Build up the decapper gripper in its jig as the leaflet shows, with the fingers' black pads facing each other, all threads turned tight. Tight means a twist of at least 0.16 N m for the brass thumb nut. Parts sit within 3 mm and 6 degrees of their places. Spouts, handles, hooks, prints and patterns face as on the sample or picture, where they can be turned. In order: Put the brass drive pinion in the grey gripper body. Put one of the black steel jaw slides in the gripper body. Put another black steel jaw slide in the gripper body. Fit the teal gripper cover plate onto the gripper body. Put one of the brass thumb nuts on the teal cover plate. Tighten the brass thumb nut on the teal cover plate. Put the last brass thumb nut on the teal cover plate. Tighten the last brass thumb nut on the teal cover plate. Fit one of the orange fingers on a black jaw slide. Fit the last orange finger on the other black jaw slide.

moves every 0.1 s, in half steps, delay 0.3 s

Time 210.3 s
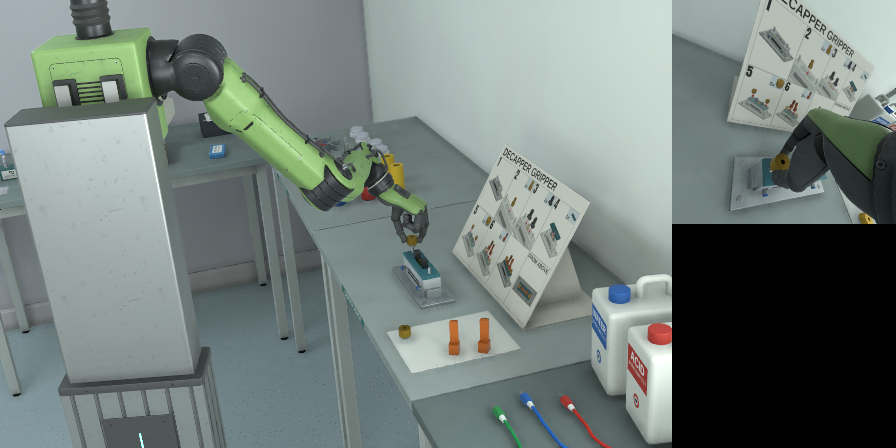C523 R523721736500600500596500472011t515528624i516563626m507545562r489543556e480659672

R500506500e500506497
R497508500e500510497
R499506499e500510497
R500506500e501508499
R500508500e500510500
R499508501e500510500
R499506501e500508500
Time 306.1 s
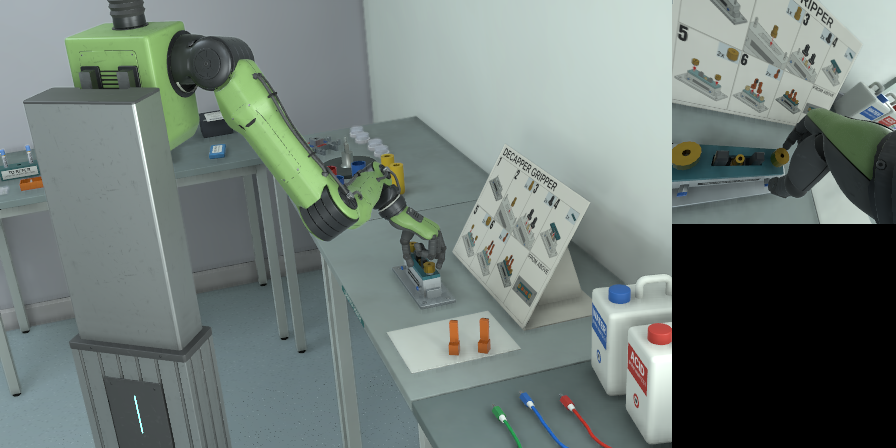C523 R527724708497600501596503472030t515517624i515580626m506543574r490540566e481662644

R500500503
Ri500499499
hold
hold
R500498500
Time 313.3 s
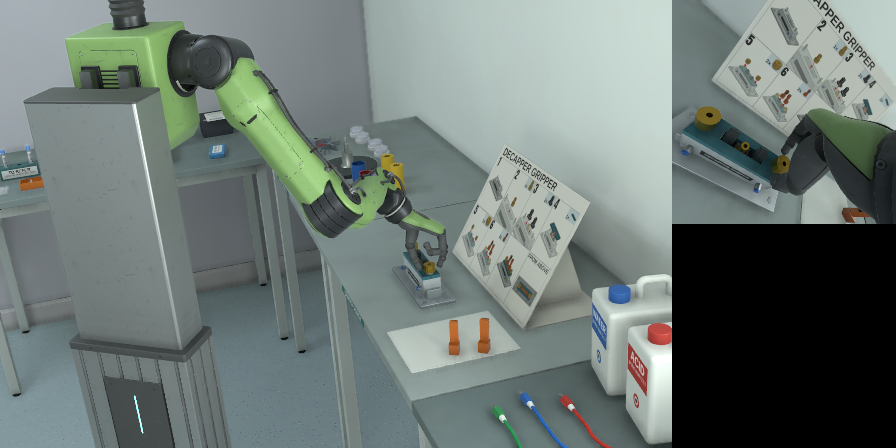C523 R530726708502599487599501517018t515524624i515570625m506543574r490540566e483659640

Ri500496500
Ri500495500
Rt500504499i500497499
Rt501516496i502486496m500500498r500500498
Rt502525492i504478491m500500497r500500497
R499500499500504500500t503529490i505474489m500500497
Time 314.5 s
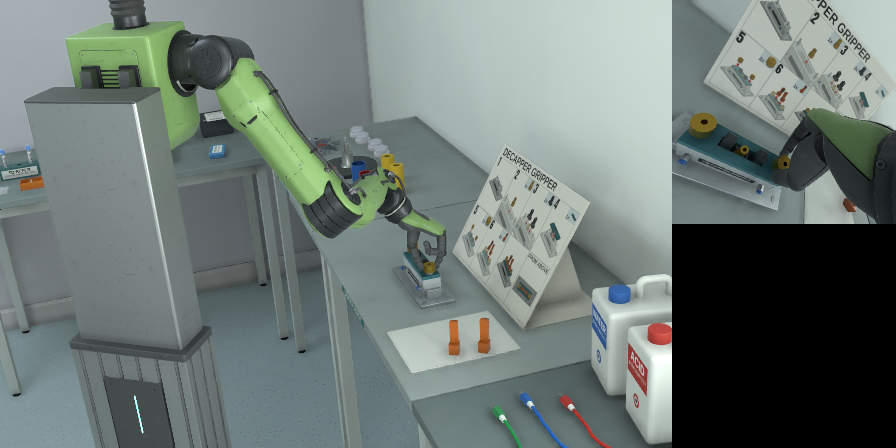C523 R530726709500600491600501507009t515529624i516562625m506544570r490540561e483660642

R500500497508530500500t504517495i500484495m500500497
R500498497507526499500t506520494i502482494m500500497r500501498
R497498497503514500500t507523492i503479492m500501498
R497500497t507527491i504476490r500501499
R499500499500502500500t507529489i503473488r500501499
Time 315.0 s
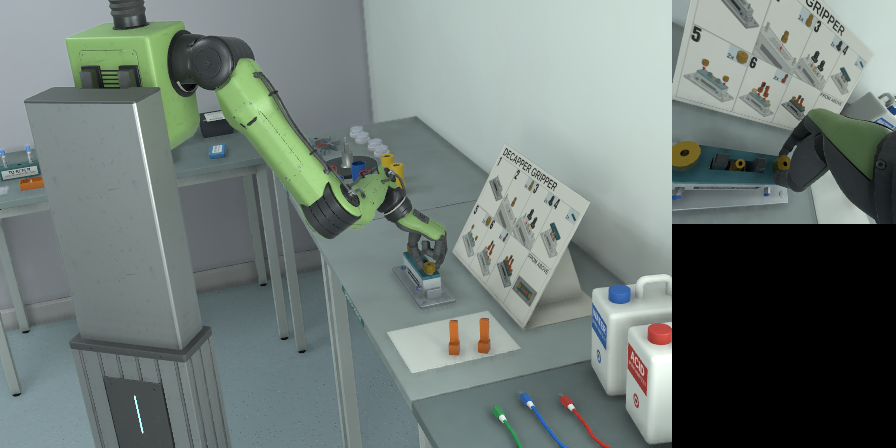C523 R531726709498600500598502479009t513529624i517562625m506544565r490541557e482661644

Rt506527490i498476489
Rt507528488i496477488
R499500496500500500500t506528488i502475487
Rt497518492i502478489
Rt496512495
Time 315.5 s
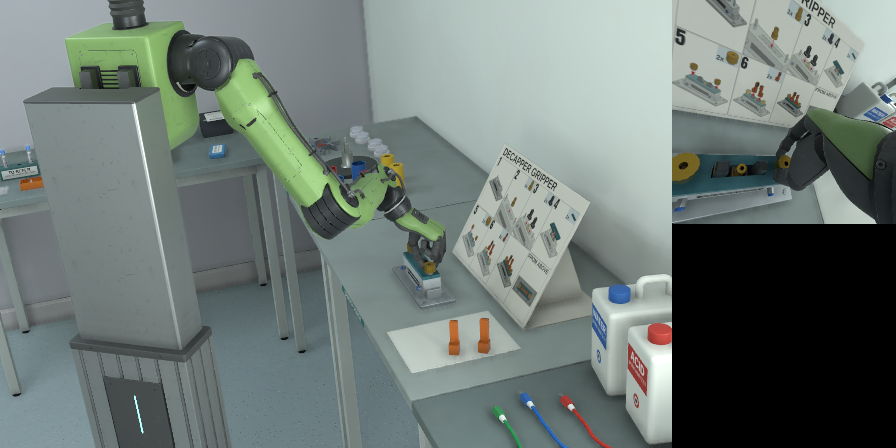C523 R531726709499600503596502472005t516532624i519558625m506545563r490543556e482662645

Rt496513494i504478489
Rt496513494i504476488
Rt496513494
Rt496512494i504476488
R491500490t495501499i502489495m500500502r500499503
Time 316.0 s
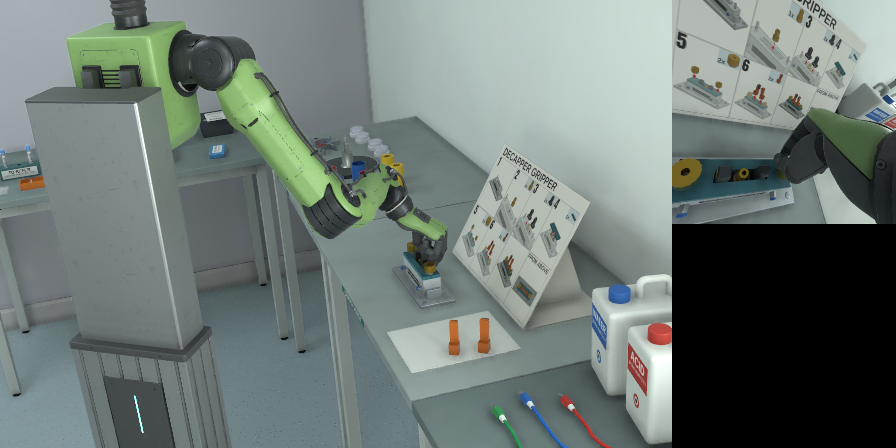C523 R532726710499600504596502472000t523548619i518554624m506545563r490543555e483662646

Rt493484503i499507500m500499504r500498508
Rt493474504i498518502m500499510r500499507
Rt492471505i497519503r500499506
Rt490470505i498514502r500499504
Rt493485502i499504501m500500502
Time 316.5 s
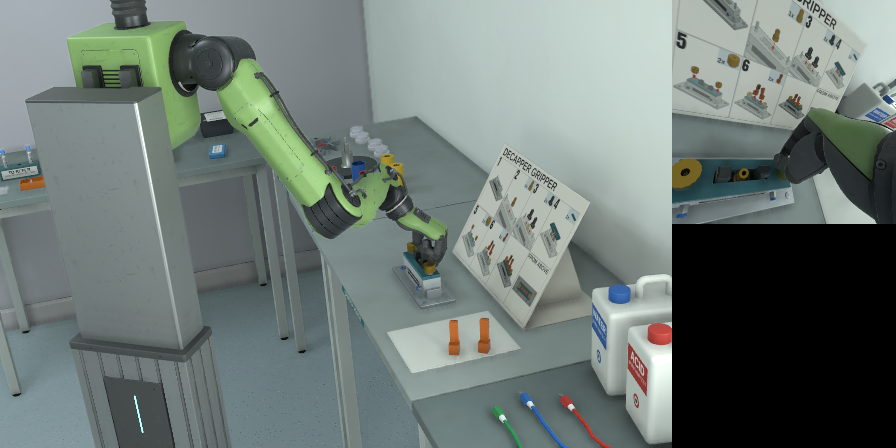C523 R532725710499600504596502472000t523548619i517555624m506544565r490542559e483662646

Rt499499501m500500501
R501500504499496501500t502505500i500499500
R500500503493484501500t502506500
R497498500492474500500t501504500
R499498499492470500500
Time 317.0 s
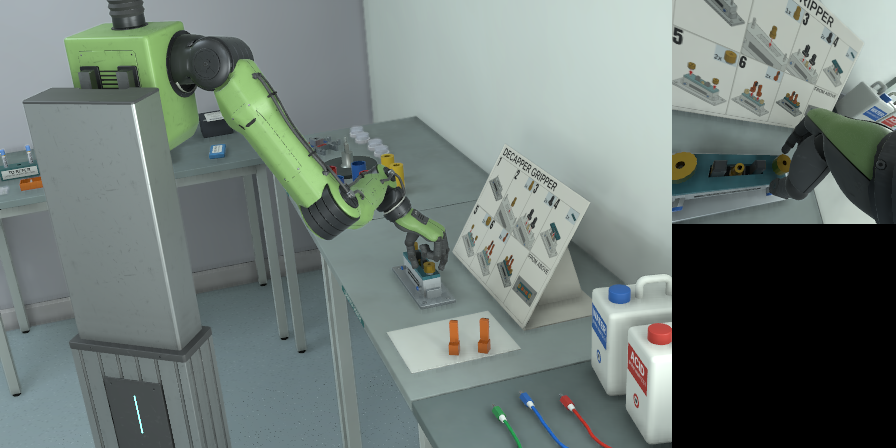C523 R530726708499600503596502472028t513516624i515574627m507543574r490540566e482662645

R499500499490470501500
R499500501490470501500
R500500503492474500500
R499500501496486498500
hold
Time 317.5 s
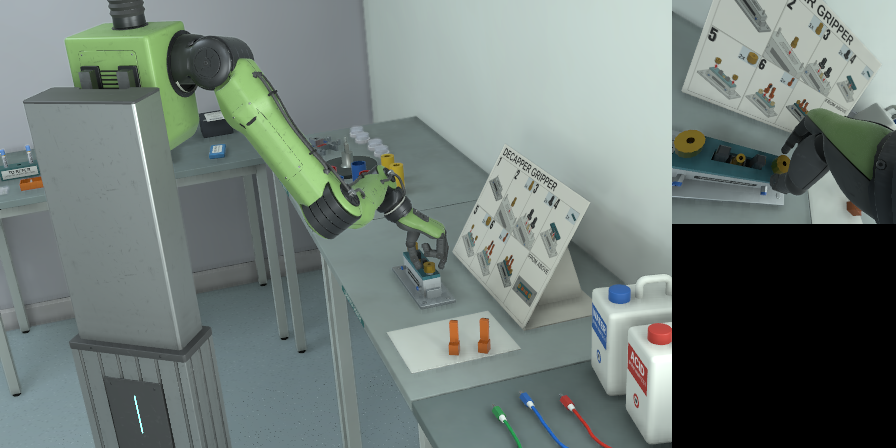C523 R530725708499600495600501494021t515522624i515573627m507543574r490540566e483661643

R500500500500500500500
hold
R500500500
R500500497
R500502494
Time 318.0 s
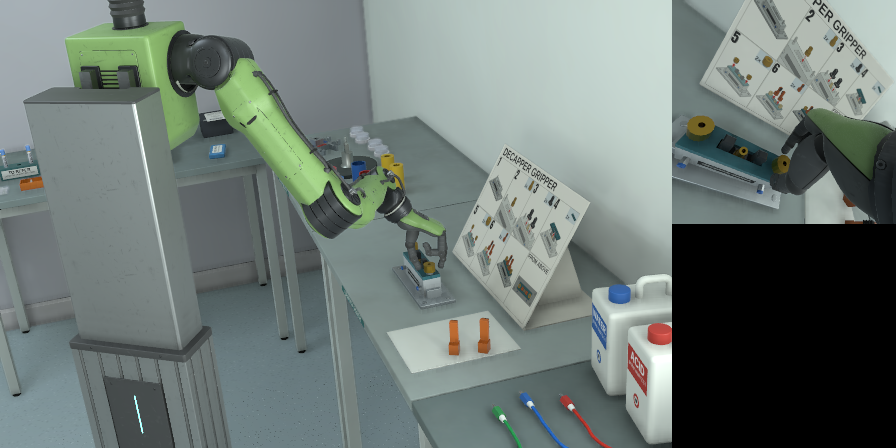C523 R530725708500600491600501506020t515523624i515573627m507544574r490540566e483660642

hold
hold
hold
hold
hold
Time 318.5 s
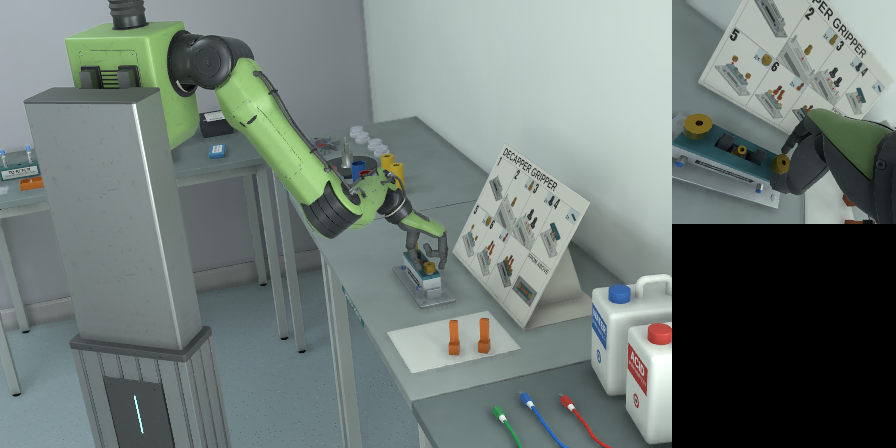C523 R530726708500600491600501506020t515523624i515573627m507543574r490540566e483660641

R499500499
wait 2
Ri500495500
Rt500504500i500492500
Ri500491500
Rt500504500i501491500
Rt500504500i501491500
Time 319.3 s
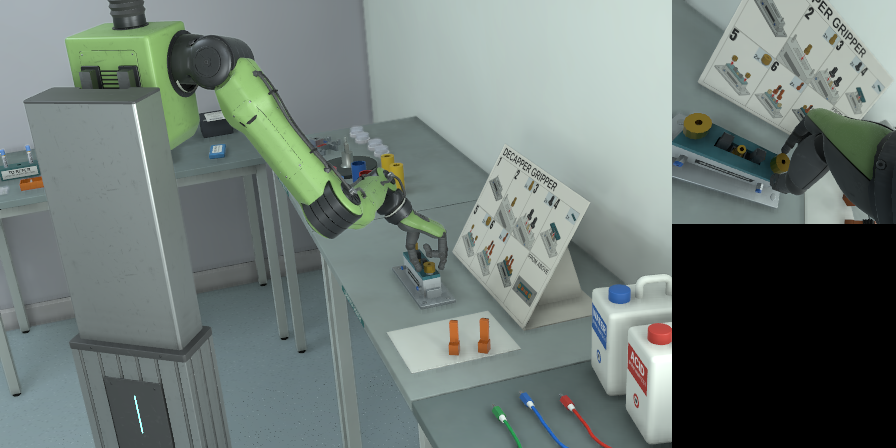C523 R530726708500600491600501506020t515523624i515572627m507543574r490540566e483660641

Ri500497499
Ri501491498
Rt501519494i504475490m500500498r500500498
Rt503534486i508461480m500500497r500500497
Rt505541480i510455473m500500497
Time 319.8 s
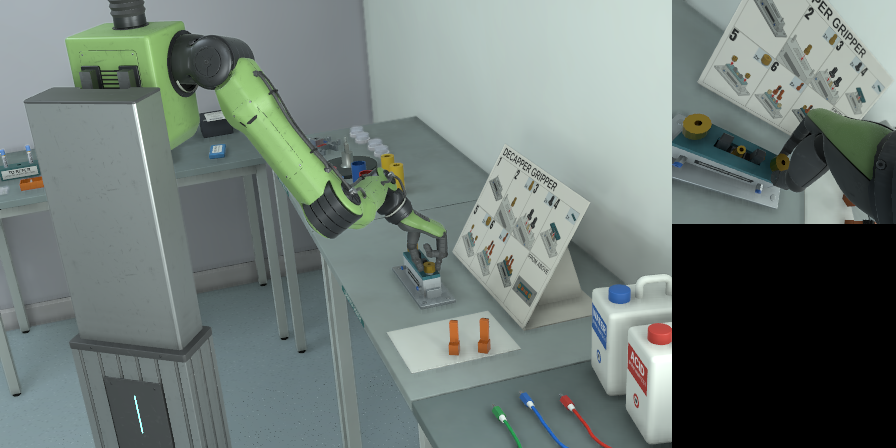C523 R530726708500600491600501506012t515527625i515563628m507544574r490540566e483660641

Rm500500497r500500497
R497498500503508500500i510455473m500500497r500500497
R499498499506522500500m500500497
R499498499508528500500m500500497r500500497
R497500500510530499500
R499500501510530499500m500500497r500501497
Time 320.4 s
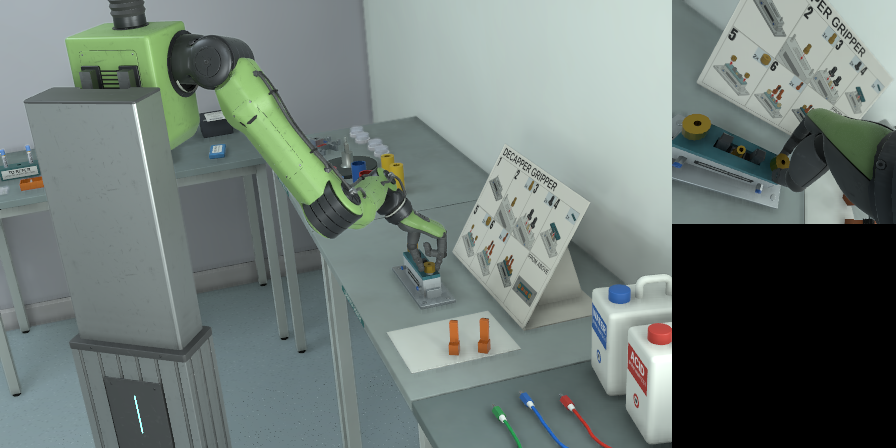C523 R530726708500600492600501503009t515529624i515562627m507544570r490540561e483660641

R499498501508530500500
R499498501508530500500m500500497r500501498
R499500501507530499500
R499500501503522500500
Rt509539480m500501499r500502499
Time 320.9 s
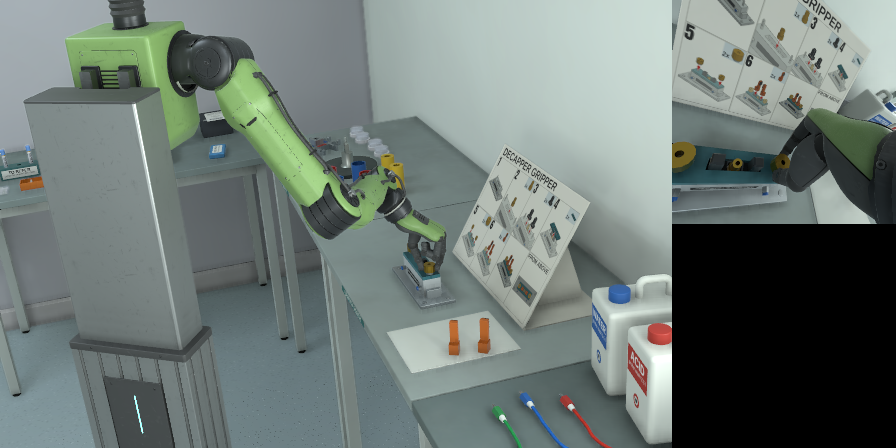C523 R530726707498600501597502476009t514529624i515562627m507544565r490541557e482661644

R499498501500502500500
hold
hold
R497498503503508500500
R497498503503522500500
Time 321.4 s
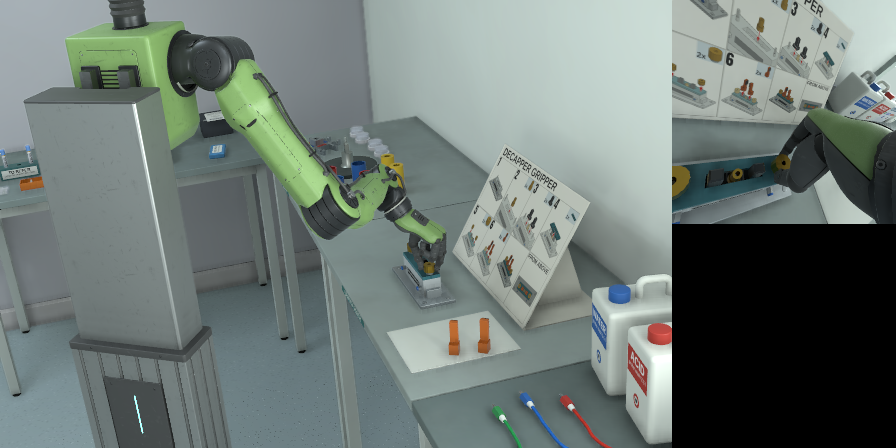C523 R531726708499600504592502461009t512529624i516561627m507545563r490543556e482663646

R497498503503528500500t510540480i509456474
R498498504503530500500
R498498504503530500500
R498498504503530500500
R498498504501522499500t512540480i509456474
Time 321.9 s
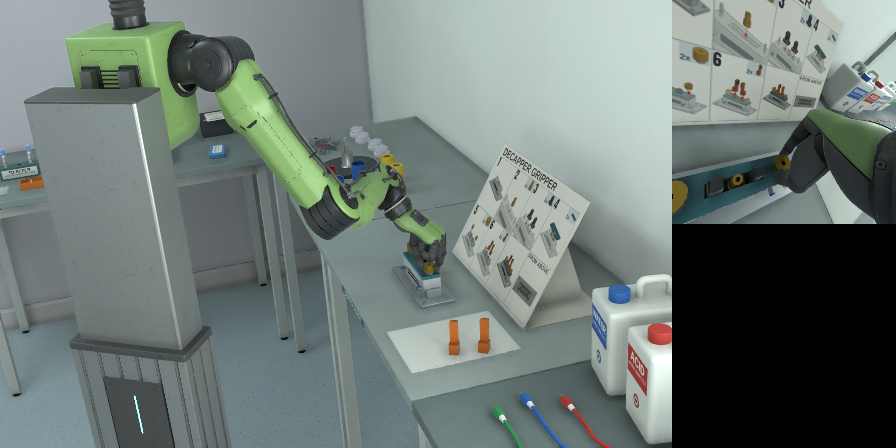C523 R531726707500600506587503450010t512529624i516561627m507545563r490543555e482664649

hold
Rt514540480
hold
Rt514538483i508460478
Rt506518495i503480493
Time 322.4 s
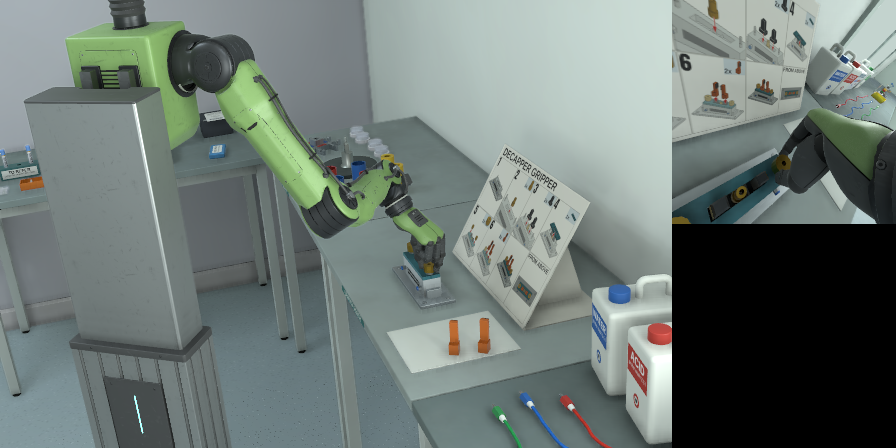C523 R531726708502600507574503433009t510529624i516561627m507545563r490543555e481665653

Rt499500500i500501500
Rt499499500i500502500
Rt500498500i499503500
Rt501497499i500503499
Rt502492500i499509499m500500502r500498503
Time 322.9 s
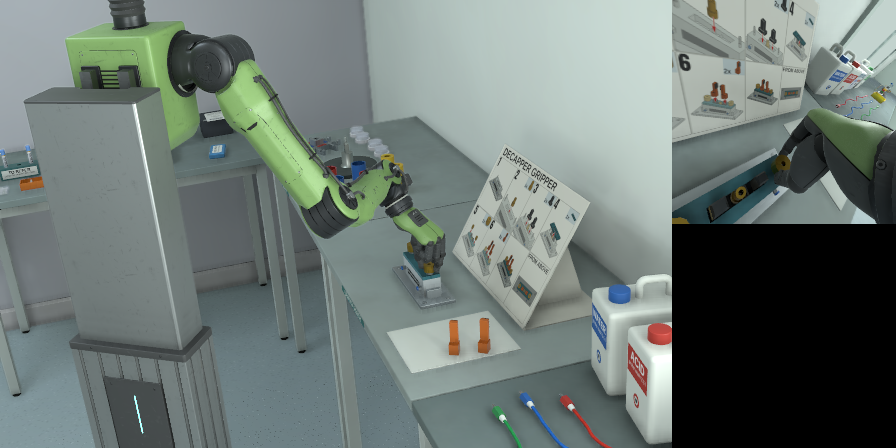C523 R531726707502600507574503433011t510527624i517562627m507545563r490543555e481665653

Rt503496500i499509498m500498506r500499505
Rt503499500i499505499m500498507r500499505
Rt503502501i500500499m499499507r500499506
Ri500498500m499500505r500499505
Rm500501504r500499504
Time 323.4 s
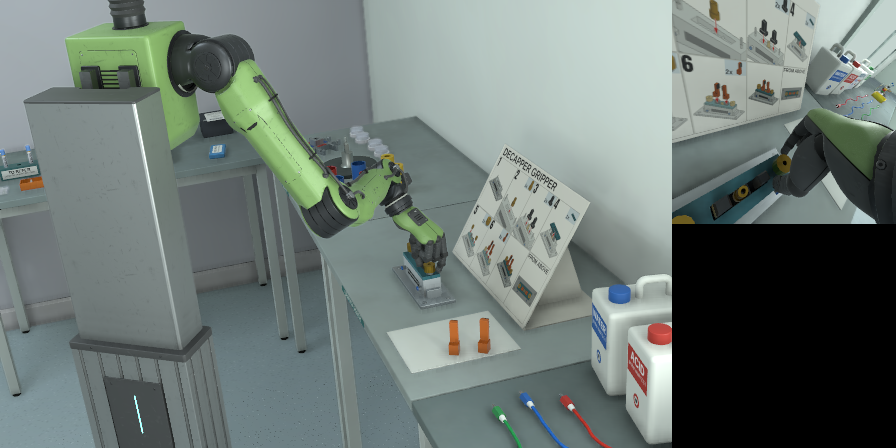C523 R531726708502600507574504433022t512521624i515571626m507544565r490542558e481665654

Rm500500502
Rr500499501
Rm500500501
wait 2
R499500499500488500500
R499500499499476501500
R499500499499470501500
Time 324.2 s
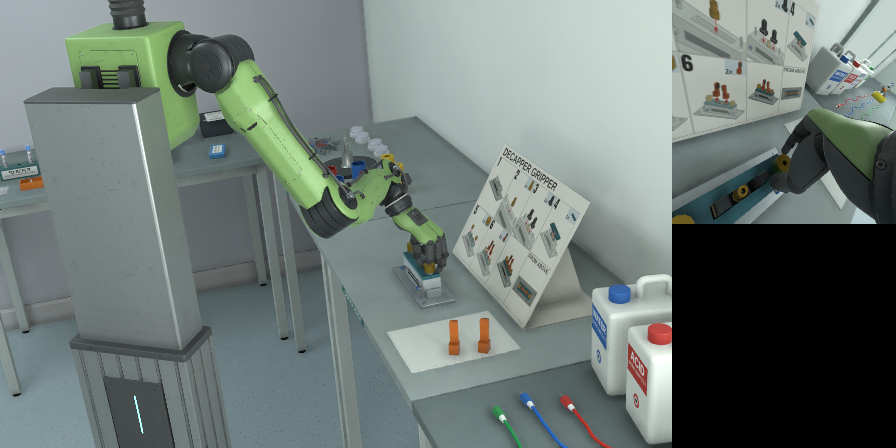C523 R530726708502600507574504433019t514523625i515571625m506543574r490540566e481665654

R500500500497470500500
R500500500497470500500
R500500500497470500500
R499500499494470500500
R499500501493470501500
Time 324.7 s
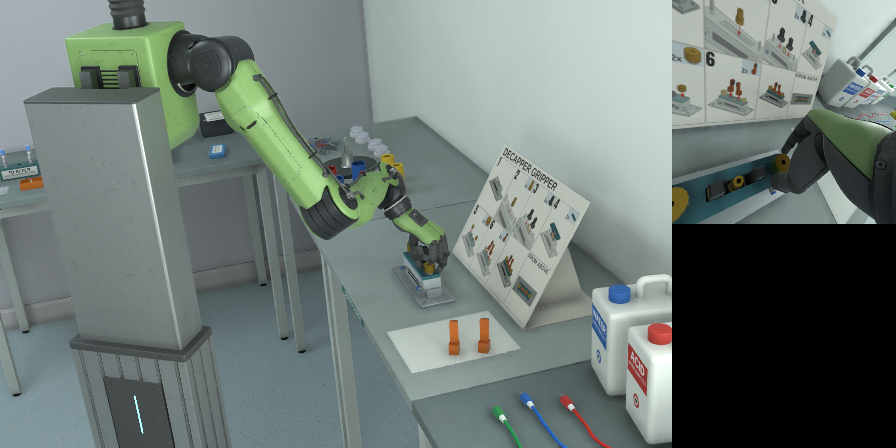C523 R530726708500600506586503450020t514523625i515571625m506543574r490540566e482664649

R500500503493470501500
R500500503493470501500
R499500501492472500500
R499500501492474500500
R499500501494482500500
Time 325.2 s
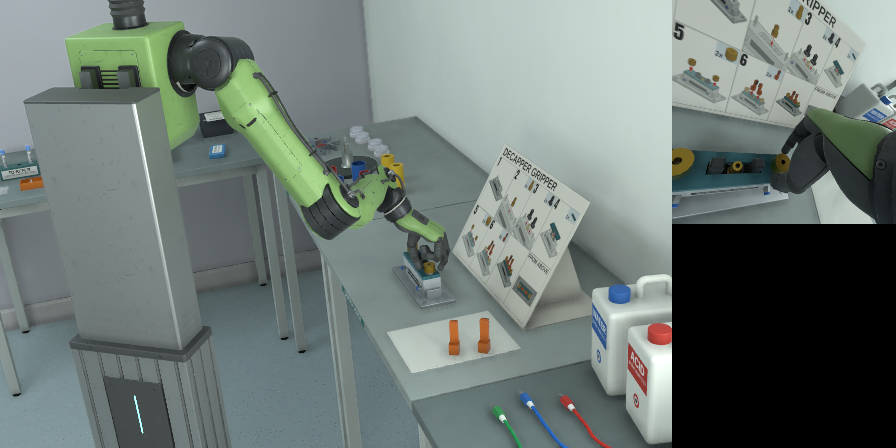C523 R530726708498600500597502476020t514523625i515571625m506543574r490540566e482662644

hold
hold
Rt501506499i500497500
R501500501i500496500
Rt501506500
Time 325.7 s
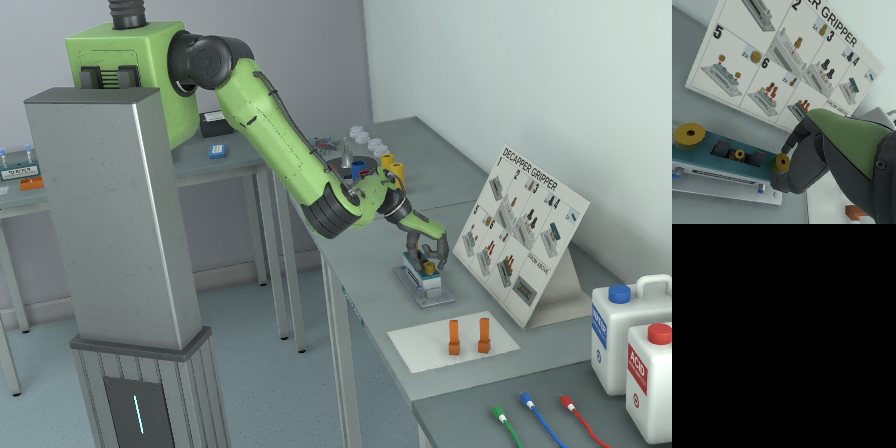C523 R530726708499600494600501495020t514523625i515571625m506543574r490540566e483660642

R499498501503502500500t500499500i500496500
R500498500506514500500i500496500
R501500499508524500500i500496500
R500500500508528500500i500496500
R500500500508530500500i499500500
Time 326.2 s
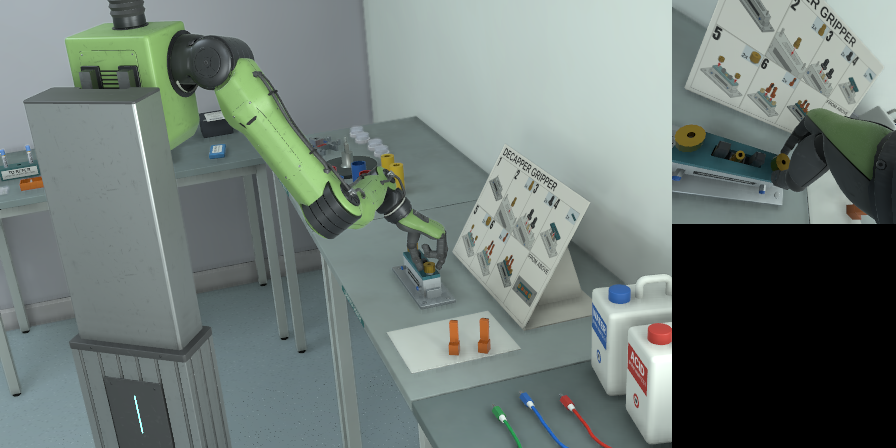C523 R530726708499600496600501493013t515527624i515567625m506543574r490540566e483660642

R499500499507530499500t501516496i502486495m500500498r500500499
R499500499506530500500t503529490i505473489m500500497r500500497
R500500500506530500500t505538483i508463481m500500497
R500498500504530499500t505537483m500500497r500500497
R500498500503530500500t506538482m500500497r500500497
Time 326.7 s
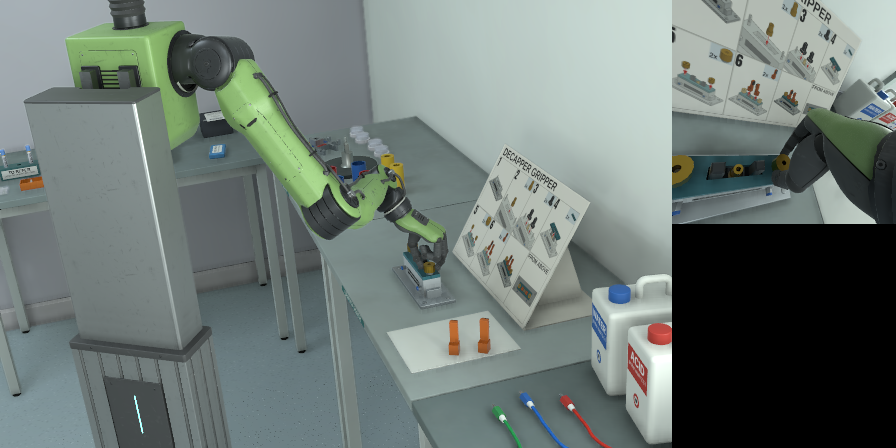C523 R530726708499600504594502466010t515528624i515564625m506543573r490540565e482662645

R500498500503528500500t506534485i506468484m500500497
R499498499500518500500t509538482i507465481m500500497r500500497
Rt511540481i507464480m500500497r500501497
Rt511537483i506466482m500500497
Rt511538482i506465481m500500497r500501498
